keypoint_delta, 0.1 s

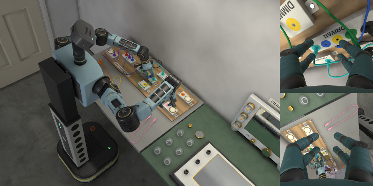R 228 1197 872, -5 99 13, -95 0 -31, 31, tips 19 -24 131, 19 24 131, -19 24 131, -19 -24 131. L 170 1421 1301, 28 96 5, -19 0 98, 54, tips 18 35 131, 19 -35 131, -19 -36 131, -19 35 131. Base. Camera 1500, 6 79 61, 100 -7 0

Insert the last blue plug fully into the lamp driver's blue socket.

R500500500504500501496500498t500500500i500501500m500500500r500500500 L503466501493502480488502518t500492500i500508500m500508500r500492500 B500500500
